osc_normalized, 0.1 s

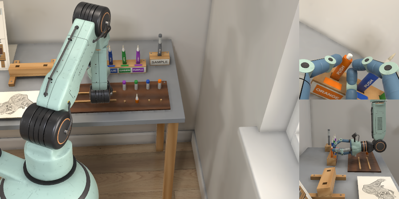R 532 161 887, 85 52 -9, 52 -85 1, 15, tips 0 -22 146, 9 9 142, -8 10 142. Base. Camera -658 -606 2015, 65 29 -70, 41 -91 1

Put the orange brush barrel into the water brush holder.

[-0.038, -0.074, 0.040, -0.061, 0.055, -0.035, 0.78, 0.000, 0.000, 0.000, 0.015, 0.000, 0.006, -0.016, 0.004, 0.007, 0.000, 0.000, 0.000]
